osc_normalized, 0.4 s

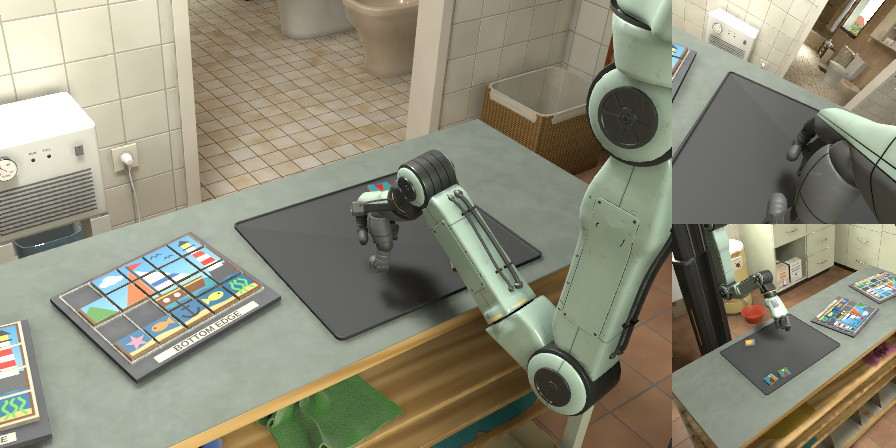R 488 -148 51, 6 6 -100, 71 -70 0, 30, tips 22 22 129, 22 90 131, 8 53 89, -14 48 79. Base. Camera -22 860 891, 41 -71 -57, -85 -52 4

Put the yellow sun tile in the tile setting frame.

[-0.403, -0.406, -0.010, -0.013, 0.012, -0.178, 0.47, 0.000, 0.000, 0.000, 0.000, 0.000, 0.000, 0.000, 0.000, 0.000, 0.000, 0.000, 0.000, 0.000, 0.000, 0.000]
